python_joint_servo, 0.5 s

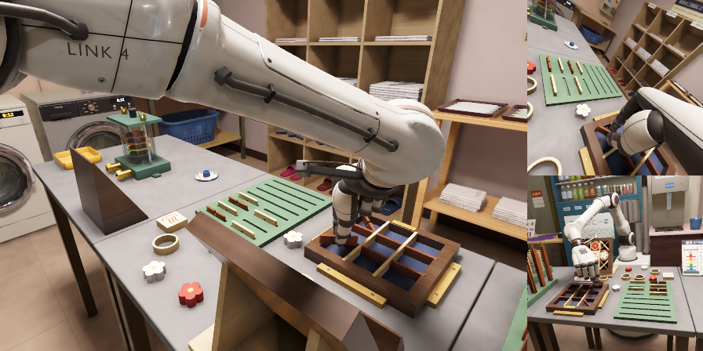R joints 19 25 89 31 62 -99, 709 -60 59, 5 10 -99, 78 62 10, 0, tips 22 56 176, 24 77 178, 9 64 89, -15 61 79, -31 60 72. Torso joints 303. Base. Camera 237 -324 416, 64 65 -40, 71 -71 -2
arm.servo_j([0.327, 0.438, 1.556, 0.549, 1.076, -1.724])
arm.gripper.move(0.000)
arm.move_thumb(0.022, 0.056, 0.176)
arm.move_index(0.024, 0.077, 0.178)
arm.move_middle(0.009, 0.064, 0.089)
arm.move_ring(-0.015, 0.061, 0.079)
arm.move_little(-0.031, 0.060, 0.072)
torso.move(0.303)
base.move(0.000, 0.000, 0.000)

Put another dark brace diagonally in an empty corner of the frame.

arm.servo_j([0.326, 0.439, 1.566, 0.562, 1.054, -1.738])
arm.move_thumb(0.023, 0.065, 0.173)
arm.move_index(0.024, 0.069, 0.175)
arm.move_little(-0.030, 0.059, 0.073)
